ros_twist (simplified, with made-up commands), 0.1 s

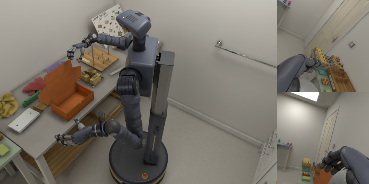R 484 -105 349, 8 77 -64, 55 50 67, 44, tips 15 18 124, 21 76 125, 4 76 125, -12 77 122, -28 79 110. L 311 491 413, 87 -42 -25, -41 -91 7, 96, tips 15 12 123, 21 -106 124, 4 -106 125, -13 -107 122, -28 -104 102. Base. Camera -74 1093 1312, 7 -71 -70, -99 -14 4

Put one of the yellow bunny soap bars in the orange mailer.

right_twist: {linear: {x: -0.022, y: -0.051, z: -0.054}, angular: {x: -0.28, y: -0.47, z: 0.45}}
right_gripper: {position: 0.044}
right_thumb: {thumb_x: 0.000, thumb_y: 0.000, thumb_z: 0.000}
right_index: {index_x: 0.000, index_y: 0.000, index_z: 0.000}
right_middle: {middle_x: 0.000, middle_y: 0.000, middle_z: 0.000}
right_ring: {ring_x: 0.000, ring_y: 0.000, ring_z: 0.000}
right_little: {little_x: 0.000, little_y: 0.000, little_z: 0.000}
left_twist: {linear: {x: 0.000, y: 0.000, z: 0.000}, angular: {x: 0.00, y: 0.00, z: 0.00}}
left_gripper: {position: 0.096}
left_thumb: {thumb_x: 0.000, thumb_y: 0.000, thumb_z: 0.000}
left_index: {index_x: 0.000, index_y: 0.000, index_z: 0.000}
left_middle: {middle_x: 0.000, middle_y: 0.000, middle_z: 0.000}
left_ring: {ring_x: 0.000, ring_y: 0.000, ring_z: 0.000}
left_little: {little_x: 0.000, little_y: 0.000, little_z: 0.000}
cmd_vel: {linear: {x: 0.000, y: 0.000}, angular: {z: 0.00}}
